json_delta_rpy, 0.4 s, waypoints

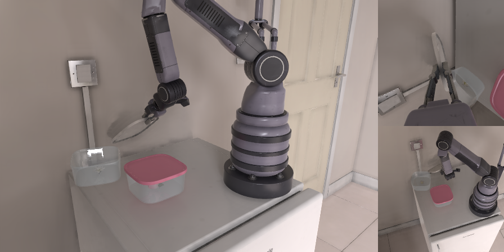R 355 -63 1020, 55 -61 -58, -53 28 -80, 8. Camera 98 778 1268, 13 -94 -30, -99 -14 -1

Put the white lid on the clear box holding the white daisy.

{"arm": {"position": {"x": 60.6, "y": 57.9, "z": 12.1}, "rotation": {"roll": -1.3, "pitch": -1.4, "yaw": 32.9}, "grip": 0.01}}
